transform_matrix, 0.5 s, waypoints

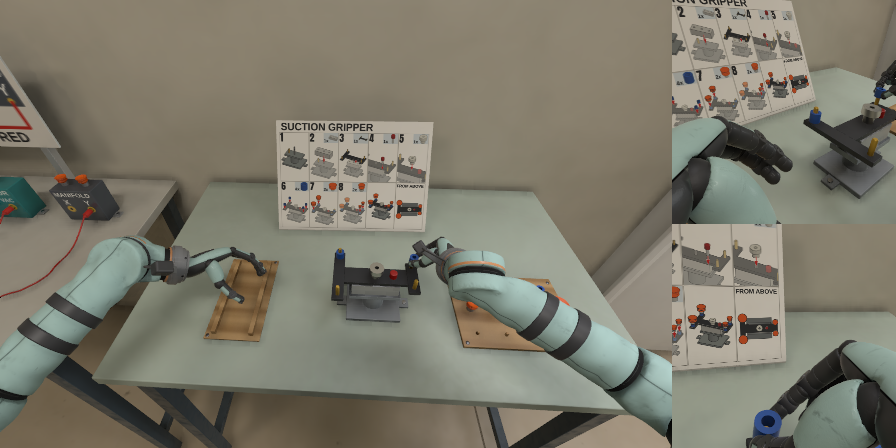R 536 -139 130, 34 51 -79, 83 -55 0, 7, tips 13 24 104, 13 50 106, 6 37 59. L 439 187 151, -26 -72 -65, -94 34 0, 55, tips 12 -6 105, 18 -73 106, 3 -73 106. Base. Camera 98 5 627, 73 4 -68, 6 -100 0
right matrix: 0.434 0.833 0.343 0.536 0.658 -0.553 0.511 -0.139 0.616 0.004 -0.788 0.130; gripper: 0.007; thumb: 0.013 0.024 0.104; index: 0.013 0.050 0.106; middle: 0.006 0.037 0.059
left matrix: -0.217 -0.942 -0.257 0.439 -0.609 0.336 -0.719 0.187 0.763 0.000 -0.646 0.151; gripper: 0.055; thumb: 0.012 -0.006 0.105; index: 0.018 -0.073 0.106; middle: 0.003 -0.073 0.106
base: 0.000 0.000 0.000

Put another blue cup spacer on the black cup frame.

right matrix: 0.429 0.834 0.349 0.535 0.658 -0.552 0.512 -0.139 0.620 0.010 -0.785 0.111; gripper: 0.000; thumb: 0.013 0.027 0.104; index: 0.013 0.047 0.105; middle: 0.006 0.036 0.060
left thumb: 0.012 -0.005 0.105
